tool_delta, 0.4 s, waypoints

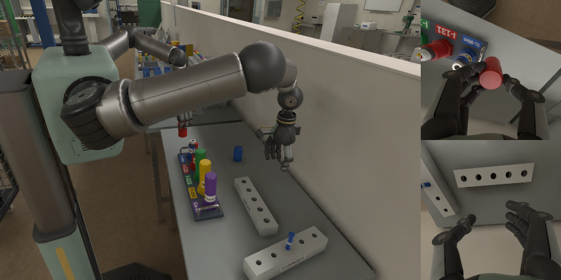R 250 500 743, 0 100 0, -25 0 97, 55, tips 0 -37 145, 23 35 146, 0 35 147, -23 35 147. L -125 548 1125, 2 100 -1, -51 2 86, 37, tips 0 28 144, 23 -16 146, 0 -27 146, -23 -9 147. Base. Camera 721, 1 49 87, 100 -2 0

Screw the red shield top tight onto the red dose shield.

R500500500500500500499t500500500i500501500m500500500r500500500 L508415451501499431485t500471487i500516494m500516495r500516492 B500500500
